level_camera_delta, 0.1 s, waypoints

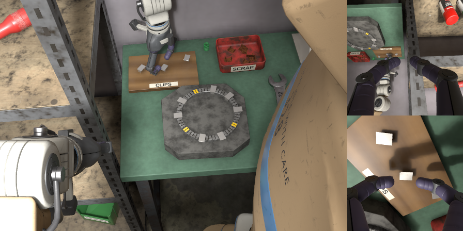R -81 862 747, 0 100 1, 52 -1 86, 31, tips 0 -24 130, 0 23 131. L -190 606 340, -4 83 56, -100 0 -7, 14, tips 0 15 146, 0 -15 147. Base. Camera 896, -5 83 55, 100 6 0

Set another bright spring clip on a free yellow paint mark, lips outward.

R500516501500500500501t500500501i500501500 L499500500500500501501t500500500i500500500 B500500500
